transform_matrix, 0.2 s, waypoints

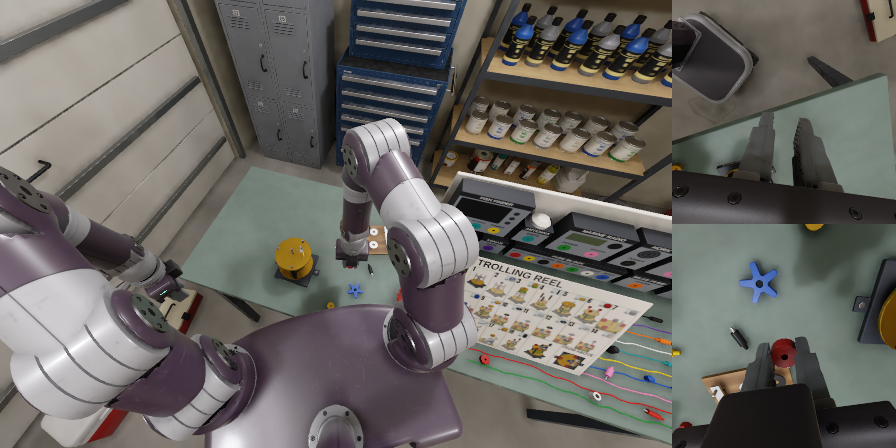R 334 -135 127, 1 0 -100, 27 96 0, 23. L 304 340 241, 0 1 -100, 87 50 1, 22. Base. Camera 10 -15 895, 53 -12 -84, -22 -98 0
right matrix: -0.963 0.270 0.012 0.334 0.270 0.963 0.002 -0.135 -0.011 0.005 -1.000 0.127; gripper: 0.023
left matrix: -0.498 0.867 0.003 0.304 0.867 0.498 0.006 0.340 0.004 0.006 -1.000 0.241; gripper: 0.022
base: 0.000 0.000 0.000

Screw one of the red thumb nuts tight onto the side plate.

right matrix: -0.992 0.125 0.010 0.370 0.125 0.992 0.003 -0.093 -0.010 0.004 -1.000 0.166; gripper: 0.000
left matrix: -0.498 0.867 0.002 0.305 0.867 0.498 0.004 0.341 0.003 0.004 -1.000 0.240
